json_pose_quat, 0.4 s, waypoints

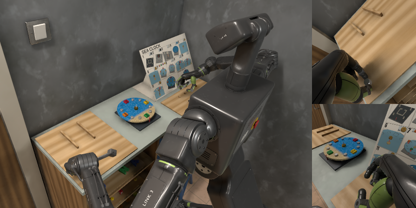R 374 -345 96, -20 61 -77, 91 40 9, 13, tips 17 27 107, 17 67 108, 6 43 74, -10 40 66, -21 39 60. L 374 346 25, 0 -1 -100, -97 26 -1, 5, tips 15 -32 124, 16 -59 125, 7 -44 74, -10 -40 65, -21 -39 59. Base. Camera -164 679 864, 45 -65 -61, -77 -63 9
{"right": {"position": [0.374, -0.345, 0.096], "rotation": [0.262, -0.501, -0.795, -0.220], "gripper": 0.013, "thumb": [0.017, 0.027, 0.107], "index": [0.017, 0.067, 0.108], "middle": [0.006, 0.043, 0.074], "ring": [-0.010, 0.040, 0.066], "little": [-0.021, 0.039, 0.060]}, "left": {"position": [0.374, 0.346, 0.025], "rotation": [0.001, 0.608, -0.794, 0.004], "gripper": 0.005, "thumb": [0.015, -0.032, 0.124], "index": [0.016, -0.059, 0.125], "middle": [0.007, -0.044, 0.074], "ring": [-0.010, -0.040, 0.065], "little": [-0.021, -0.039, 0.059]}, "base": [0.000, 0.000, 0.000]}

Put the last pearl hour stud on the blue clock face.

{"right": {"position": [0.374, -0.344, 0.096], "gripper": 0.014, "index": [0.018, 0.067, 0.108], "middle": [0.006, 0.044, 0.074]}, "left": {"position": [0.374, 0.346, 0.037], "gripper": 0.000, "thumb": [0.017, -0.045, 0.120], "index": [0.018, -0.048, 0.121], "middle": [0.007, -0.044, 0.069], "ring": [-0.009, -0.040, 0.061], "little": [-0.020, -0.039, 0.055]}}
